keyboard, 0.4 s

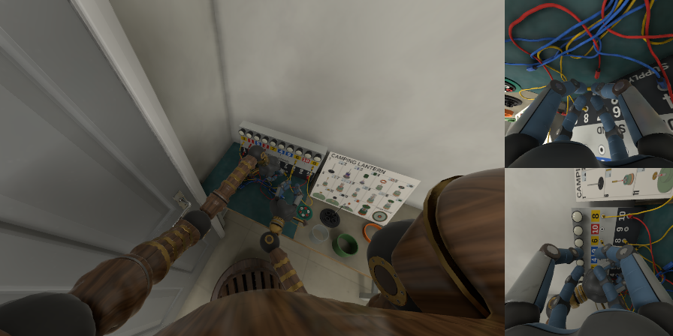R 194 731 405, 44 0 90, -64 70 31, 36, tips 0 -28 179, 28 0 179, 0 27 179, -28 0 179. L 146 873 581, 44 88 17, -83 34 44, 20, tips 0 20 179, 20 0 179, 0 -20 179, -19 0 179. Base. Head -10 54. Camera 946, 0 81 58, 100 0 0

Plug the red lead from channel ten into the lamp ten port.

R> x1 L> d2 f23 w3 i2 q2 l6
